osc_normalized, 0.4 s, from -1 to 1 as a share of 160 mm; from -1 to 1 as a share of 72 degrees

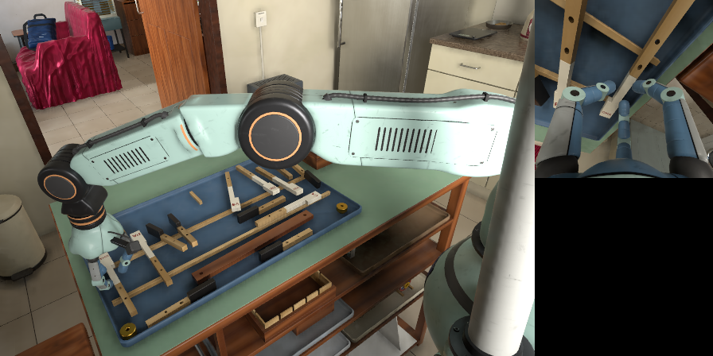R 476 537 856, 9 0 -100, -1 100 0, 29, tips 0 -22 146, 19 11 146, -19 12 147. Base. Camera -159 560 1415, 70 -46 -55, -57 -82 -5

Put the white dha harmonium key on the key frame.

[-0.003, -0.009, -0.021, 0.000, 0.000, 0.000, 0.60, 0.000, 0.000, 0.000, 0.000, 0.000, 0.000, 0.000, 0.000, 0.000, 0.000, 0.000, 0.000]
